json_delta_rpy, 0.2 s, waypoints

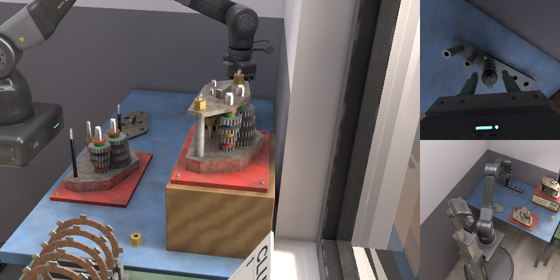R 688 134 98, 0 0 -100, 55 -84 0, 56. Base. Camera 748 -1104 566, -10 90 -44, 99 12 3

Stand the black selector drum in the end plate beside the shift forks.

{"arm": {"position": {"x": 0.0, "y": 0.4, "z": -1.7}, "rotation": {"roll": 0.0, "pitch": -0.1, "yaw": 0.0}}, "base": {"forward": 0.1, "left": 0.2, "turn_left": 0.0}}
